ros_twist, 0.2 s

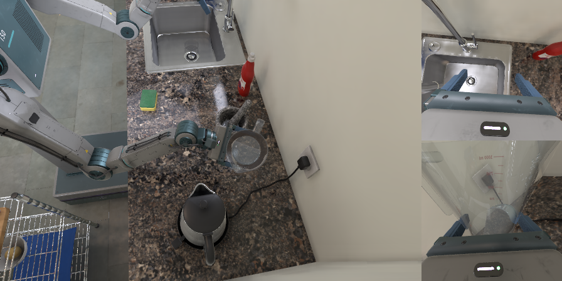R 811 -430 168, 92 -29 -27, -38 -80 -46, 106. L 773 235 260, 48 0 -88, 0 -100 0, 110. Camera 604 -738 889, 12 45 -89, 98 -17 5

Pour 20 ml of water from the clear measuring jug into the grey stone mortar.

right_twist: {linear: {x: 0.034, y: -0.213, z: -0.044}, angular: {x: -0.24, y: 0.21, z: -0.44}}
right_gripper: {position: 0.096}
left_twist: {linear: {x: 0.000, y: 0.000, z: 0.000}, angular: {x: 0.00, y: 0.00, z: 0.00}}
left_gripper: {position: 0.110}
